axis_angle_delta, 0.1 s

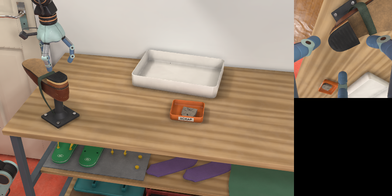R 507 16 263, 0 0 -100, 2 100 0, 83, tips 0 -49 146, 43 25 146, -43 24 146. Base. Camera 1073 -1099 912, -17 81 -56, 98 20 -1

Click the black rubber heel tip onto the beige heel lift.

position: 0.0 0.0 2.6; rotation: 0.05 1.00 0.08 0.2; gripper: 7.4; thumb: 0.0 0.3 0.0; index: -0.4 -0.2 0.0; middle: 0.4 -0.2 0.0
